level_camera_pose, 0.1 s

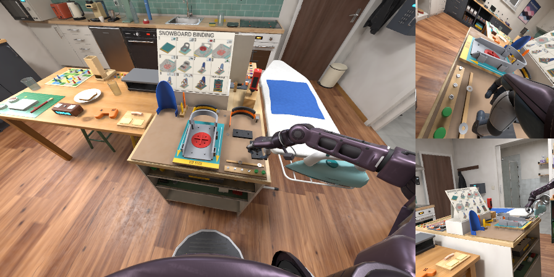R 206 510 321, -5 99 -9, -84 1 54, 16, tips 14 19 90, 14 58 91, 6 36 62, -8 34 55, -18 32 50. Base. Head 2 51. Camera 578, 0 77 64, 100 0 0
R551627330495599491416501554016t500500500i500500500m500500500r500500500l500500500 B500500500 E500500

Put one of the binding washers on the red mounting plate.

R557631326499600498414500551014t500502500m499500500r499500500l500501500 E499500
